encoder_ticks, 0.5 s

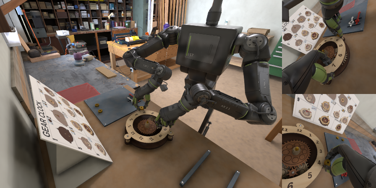R joints 64 27 -83 110 35 -113 117, 456 -117 909, 0 0 -100, 73 -68 0, 18, tips 14 30 124, 24 62 125, 6 64 126, -10 43 56, -22 42 51. L joints 37 27 -45 107 46 -73 1, 467 47 895, 2 -1 -100, -63 78 -2, 26, tips 15 -27 124, 23 -67 125, 6 -68 125, -10 -43 56, -22 -42 51. Torso joints 460. Base. Camera 886 252 1362, -63 -55 -54, -67 74 2
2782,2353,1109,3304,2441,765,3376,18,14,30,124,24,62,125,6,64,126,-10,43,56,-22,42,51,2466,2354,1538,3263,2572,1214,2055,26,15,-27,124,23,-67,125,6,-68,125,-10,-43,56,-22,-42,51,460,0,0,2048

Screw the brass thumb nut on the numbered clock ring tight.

2825,2399,1049,3348,2446,866,3303,32,15,23,125,24,70,125,6,71,126,-10,40,61,-22,41,55,2464,2354,1538,3263,2571,1216,2055,11,17,-43,120,23,-59,123,6,-60,123,-10,-43,56,-22,-42,51,460,0,0,2048
